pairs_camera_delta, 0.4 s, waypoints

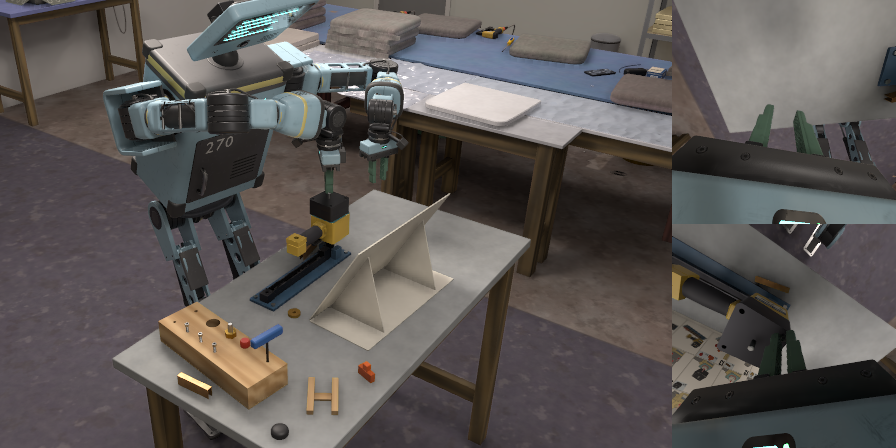R -20 -100 1929, 0 87 49, -13 -49 86, 9. L 126 -142 2122, -1 88 48, -82 27 -51, 29. Base. Camera 1042, 2 -88 -48

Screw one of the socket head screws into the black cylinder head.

R: position x=-3 y=+0 z=-3 rotation rx=-0.5 ry=+43.9 rz=+24.8 grip=-9 | L: position x=-1 y=-1 z=-1 rotation rx=+0.0 ry=+0.0 rz=-0.1 | base forward=+0 left=+0 turn_left=+0.0
